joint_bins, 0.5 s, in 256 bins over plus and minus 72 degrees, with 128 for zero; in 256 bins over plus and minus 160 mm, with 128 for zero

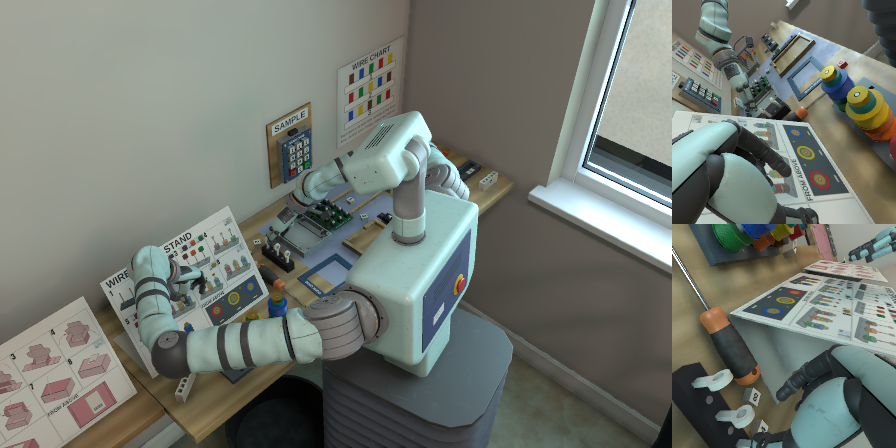R joints 58 65 -73 101 84 -32 -26, 510 -195 97, 36 -8 -93, 23 97 0, 21, tips 12 16 104, 13 63 106, 5 36 62. L joints 68 53 -63 82 134 -77 -41, 510 147 176, 0 0 -100, 9 100 0, 22, tips 13 -15 105, 13 -63 105, 5 -37 62. Torso joints 289. Base. Camera -379 940 1441, 39 -63 -67, -85 -52 0

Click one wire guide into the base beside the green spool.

126 127 128 126 127 130 126 66 128 128 128 128 128 128 128 128 128 128 128 128 128 128 128 128 69 128 128 128 128 128 128 128 128 128 128 128 128 128
